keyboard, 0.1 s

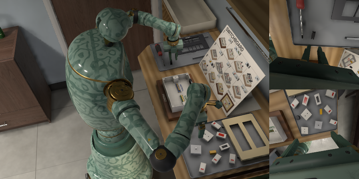R 154 1046 715, 0 100 0, 21 0 -98, 110. L 107 1166 1292, 0 100 0, 100 0 3, 24. Base. Camera 1242, -8 74 67, 99 11 0

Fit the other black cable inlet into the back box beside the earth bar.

L> a3 f2 w8
